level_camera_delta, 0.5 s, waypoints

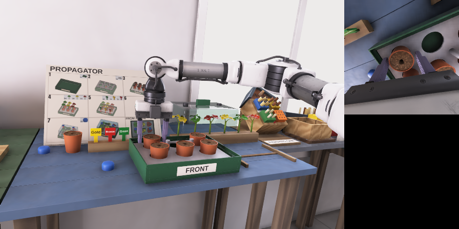R -46 236 698, 0 100 -1, 98 0 21, 66. Base. Camera 301, 2 21 98, 100 -8 0

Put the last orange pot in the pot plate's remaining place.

R497468501502497501510
